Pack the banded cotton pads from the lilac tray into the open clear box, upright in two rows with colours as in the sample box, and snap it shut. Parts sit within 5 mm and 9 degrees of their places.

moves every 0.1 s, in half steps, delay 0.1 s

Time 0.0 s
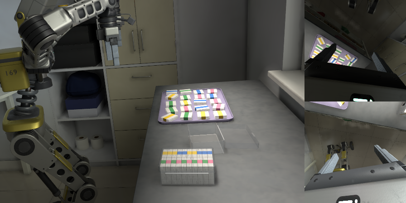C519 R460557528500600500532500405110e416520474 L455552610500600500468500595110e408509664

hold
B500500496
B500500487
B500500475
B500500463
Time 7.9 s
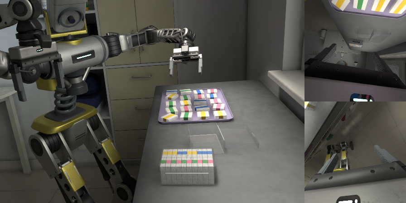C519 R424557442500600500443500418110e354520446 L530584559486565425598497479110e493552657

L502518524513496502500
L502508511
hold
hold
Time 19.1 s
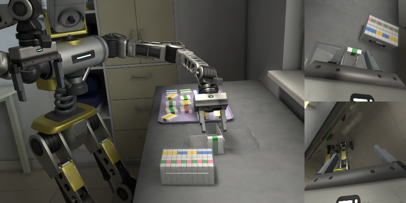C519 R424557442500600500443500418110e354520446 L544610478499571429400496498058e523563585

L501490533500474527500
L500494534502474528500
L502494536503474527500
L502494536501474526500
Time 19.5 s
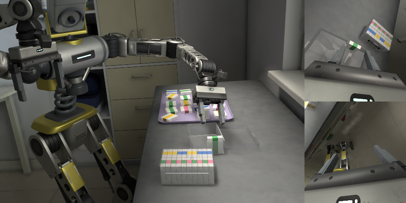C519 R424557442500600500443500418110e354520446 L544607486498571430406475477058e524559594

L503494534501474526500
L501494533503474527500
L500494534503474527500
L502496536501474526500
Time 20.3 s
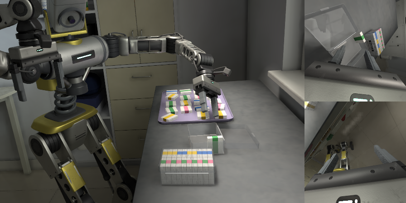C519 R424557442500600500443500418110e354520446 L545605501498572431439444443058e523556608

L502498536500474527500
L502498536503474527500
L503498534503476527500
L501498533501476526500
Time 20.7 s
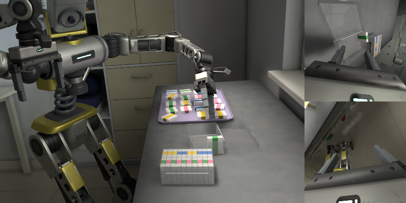C519 R424557443500600500443500418110e354520446 L545604508497572431462435434058e522556613

L500500534501474526500
L502500536501474526500
L503500534501474526500
L501502533503474527500
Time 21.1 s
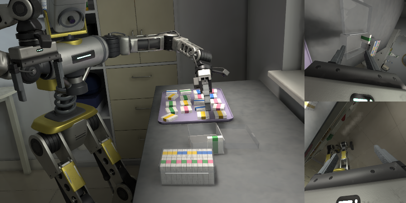C519 R424557442500600500443500418110e354520446 L546604517497572431492431428058e520555622

L500502534503474527500
L502502536501474526500e489490529
L502504536501474526500
L503504534501476526500
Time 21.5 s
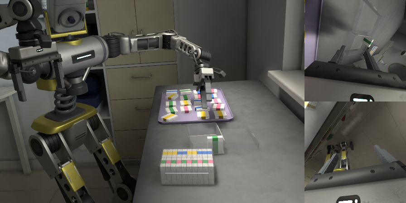C519 R424557442500600500443500418110e354520446 L546604524496572431521433429058e517554628

L503506534501476526500
L501508533501474526500
L500510534503474527500
L500510534503474527500
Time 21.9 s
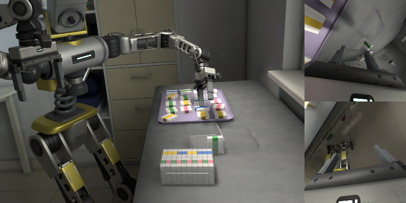C519 R424557442500600500443500418110e354520446 L546606532495572431547441434058e515554633

L502510536501474526500
L503510534501474526500
L503512534501474526500
L502514536501474526500
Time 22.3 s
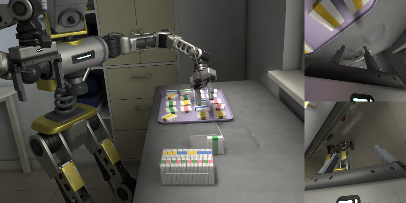C519 R424557442500600500443500418110e354520446 L547608540494572431570453446058e511554638

L502514536501474526500
L500514534500474527500
L502514536501474526500
L503516534503474527500
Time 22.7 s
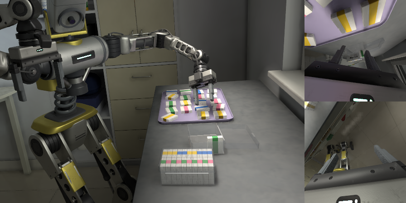C519 R424557442500600500443500418110e354520446 L547611547494571430587470461058e508554643

L501516533503474527500
L500516534501474526500
L503516534500476524500
L502516531501478523500
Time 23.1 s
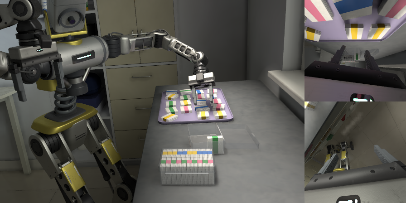C519 R424557442500600500443500418110e354520446 L547615555494571430597488480058e505555646

L501512523502484518500
L499506512500490510500
L501504506
hold
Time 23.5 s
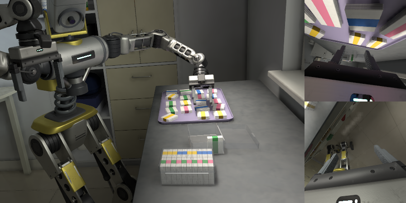C519 R424557442500600500443500418110e354520446 L547617559493570429600500491058e504555647

hold
hold
L498508499502500501500
L498518499
L498530499
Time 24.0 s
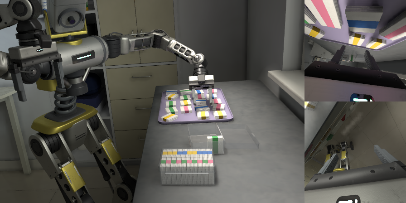C519 R424557442500600500443500418110e354520446 L547618559493571430600500491058e504555647

L498538499
L498536499
L499532502500500500494
L500520500
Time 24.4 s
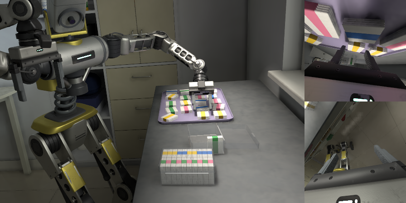C519 R424557442500600500443500418110e354520446 L547626559493571430600500490058e506557645

L500510500
hold
hold
L500500500500500500484
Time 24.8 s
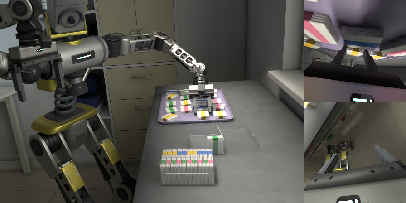C519 R424557442500600500443500418110e354520446 L547628559493571430600500490052e506557645

hold
hold
hold
hold
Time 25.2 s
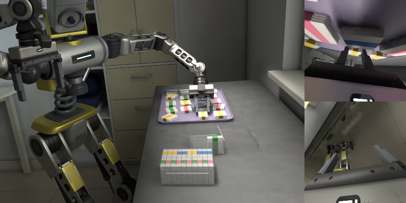C519 R424557442500600500443500418110e354520446 L547628559493571430600500490038e506557645

hold
L500488500
L501472498
L499446494501504496500
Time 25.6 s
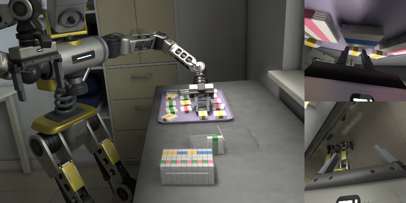C519 R424557442500600500443500418110e354520446 L547625559493571430600500490037e505557646

L498432489500510490500
L496442482498518482500
L494458474498524476500
L493468473499526474500
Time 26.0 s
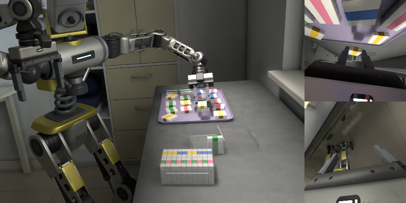C519 R424557442500600500443500418110e354520446 L546613555493571430597488478037e505555647

L493470473499528474500e513490489
L493472473499528474500
L495472472497526473500
L494474474497526473500
